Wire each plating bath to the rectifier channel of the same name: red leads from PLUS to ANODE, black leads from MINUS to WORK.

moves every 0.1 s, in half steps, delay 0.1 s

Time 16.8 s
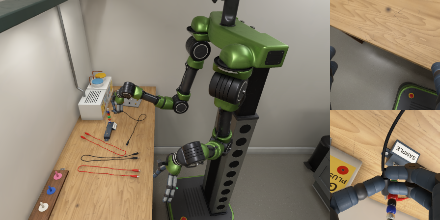C535 R418710550467594500554518418001t500491625i512509629m488509630e524692547 L501700394458585468463516591126t500575645i512426647m488426647e577693455

R448468619493540510500
R459466624491542511500
R475462627488542512500
R489460631483542514500
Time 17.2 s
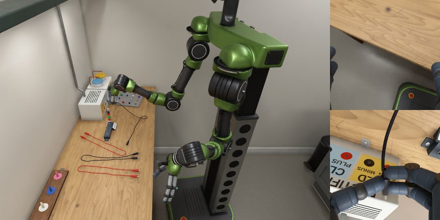C535 R409706568463593503535517408001t500491625i512509629m488509630e516690549 L501700395458585468463516591126t500575645i512426647m488426647e577693455

R502462626478540514500
R511464621476536513500
R514468599479528512500
R512476576482520510500
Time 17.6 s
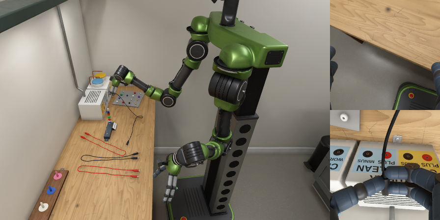C535 R408700589457590501512507401001t500491625i512509629m488509630e511688556 L501700395458585468463516591126t500575645i512426647m488426647e577693455

R509484544490512507500
hold
hold
R503498499500502500500
